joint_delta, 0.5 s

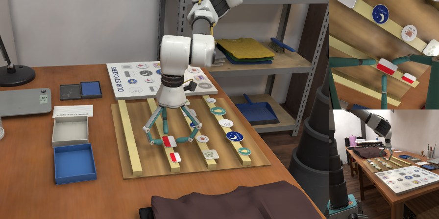R joints 54 20 -81 92 56 -87 -17, 541 -8 4, 0 0 -100, 6 100 0, 48, tips 0 -31 167, 26 16 168, -26 15 168. Torso joints 412. Base. Camera 820 834 636, -26 -83 -50, -96 27 6

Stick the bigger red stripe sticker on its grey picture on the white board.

R498499499496498503499490t500505500i496497500m504497500 B500500500
